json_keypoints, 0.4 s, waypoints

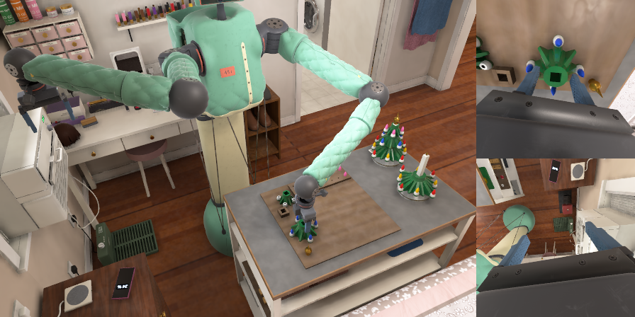R 290 -752 1393, 0 0 -100, 0 -100 0, 110. L 737 -43 864, 0 0 -100, 96 -27 0, 60. Base. Camera 1425 -605 1977, -70 31 -65, 47 88 -9
{"right": {"points": [290.2, -752.7, 1513.0, 289.9, -687.4, 1393.1, 289.9, -817.4, 1392.9]}, "left": {"points": [737.0, -43.4, 984.5, 775.3, -53.7, 864.3, 698.2, -32.1, 864.6]}, "base": [0.0, 0.0, 0.000]}

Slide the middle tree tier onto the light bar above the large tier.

{"right": {"points": [290.1, -752.4, 1513.0, 289.9, -687.3, 1393.1, 289.9, -817.3, 1392.9]}, "left": {"points": [736.9, -42.3, 984.3, 749.9, -46.1, 864.3, 723.3, -38.7, 864.3]}}
